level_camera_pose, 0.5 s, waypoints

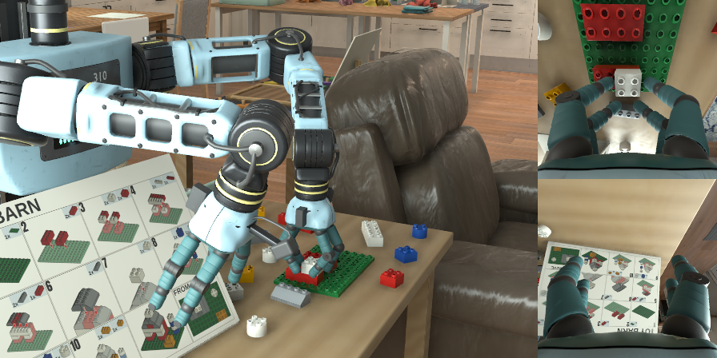R -83 425 898, -35 92 17, -43 0 -90, 112, tips 19 -66 131, 19 66 131, -19 66 131, -19 -66 131. L 78 583 1320, 0 100 0, 89 1 -45, 37, tips 19 28 130, 19 -25 130, -19 -16 128, -19 17 128. Base. Camera 626, 0 30 95, 100 -1 0
R479606475465592517457500410112t500500500i500500500m500500500r500500500 L519646580500600500589501455037t500500500i500500500m500500500r500500500 B500500500

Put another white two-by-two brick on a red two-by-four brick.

L518639580499600498588501453047t500505501i500491502m500484503r500516503
